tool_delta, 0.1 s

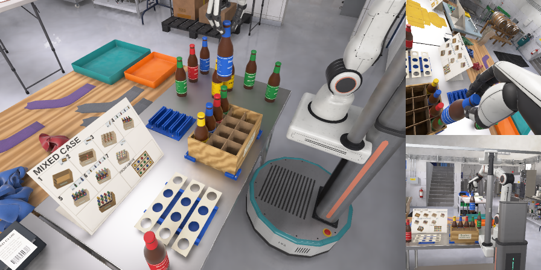R 86 361 891, 2 100 0, -96 1 -27, 20, tips 22 46 176, 34 87 178, 9 88 177, -14 60 80, -31 59 72. Base. Camera 859, 0 71 70, 100 0 0

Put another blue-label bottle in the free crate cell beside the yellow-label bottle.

R547530504498501500485t503530489i497485495m499486494r500500500l501500500 B500500500
